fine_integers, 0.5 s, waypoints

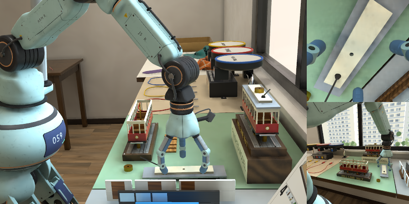R 534 -179 43, -1 1 -100, 16 -99 -1, 97, tips 0 -57 147, 49 28 147, -49 28 146. Base. Camera 654 -997 478, -22 93 -30, 98 21 -6
53374,-17932,4340,-31243,-2526,81,9742,0,-5712,14666,4870,2835,14685,-4897,2849,14648,0,0,0

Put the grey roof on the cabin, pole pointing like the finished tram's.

53507,-17874,1736,-31302,-2396,-101,8944,0,-5262,14666,4520,2585,14685,-4447,2599,14648,-3,-1,0
